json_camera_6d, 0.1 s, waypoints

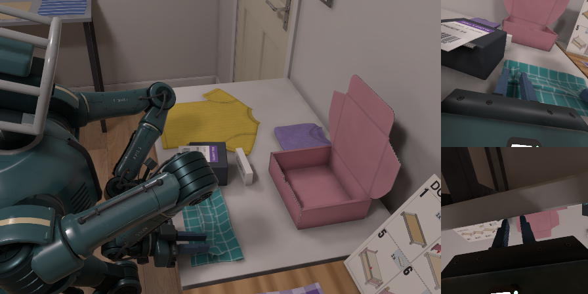R -43 233 1008, 94 8 34, -23 -59 77, 24. L -74 129 1142, 93 7 36, 24 60 -76, 24. Base. Camera 830, 3 -79 -61
{"right": {"position": [-0.043, 0.233, 1.008], "rotation": [-0.260, 0.802, 0.538, -0.228, -0.592, 0.773], "gripper": 0.024}, "left": {"position": [-0.074, 0.129, 1.142], "rotation": [0.270, -0.797, -0.540, 0.244, 0.599, -0.762], "gripper": 0.024}, "base": [0.000, 0.000, 0.000]}

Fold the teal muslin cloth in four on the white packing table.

{"right": {"position": [-0.046, 0.235, 1.006], "rotation": [-0.264, 0.802, 0.537, -0.225, -0.592, 0.774], "gripper": 0.024}, "left": {"position": [-0.077, 0.129, 1.142], "rotation": [0.274, -0.796, -0.540, 0.241, 0.600, -0.763], "gripper": 0.024}, "base": [0.000, 0.000, 0.000]}
